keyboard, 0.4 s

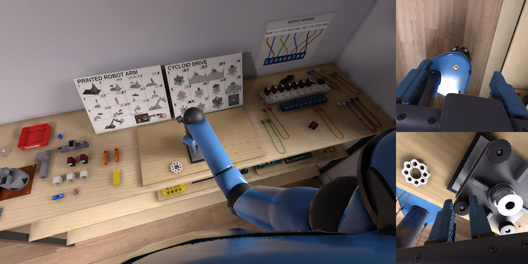R -15 776 422, 0 100 0, 57 0 82, 24. L -548 746 -140, -1 100 0, -18 0 98, 94. Base. Head -15 57. Camera 1758, 0 84 55, 100 0 0

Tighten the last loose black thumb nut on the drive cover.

R> d1 e10 z12
